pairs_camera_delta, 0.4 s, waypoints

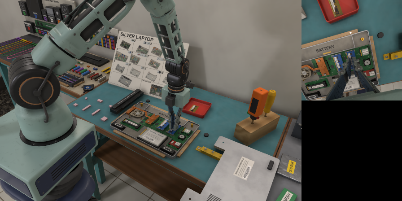R 98 104 1030, 1 82 57, 81 32 -49, 7. Base. Camera 709, -2 -83 -56

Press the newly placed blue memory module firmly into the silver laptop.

position x=+1 y=-3 z=-3 rotation rx=+0.1 ry=+0.1 rz=+0.0 grip=+33 | base forward=+0 left=+0 turn_left=+0.0
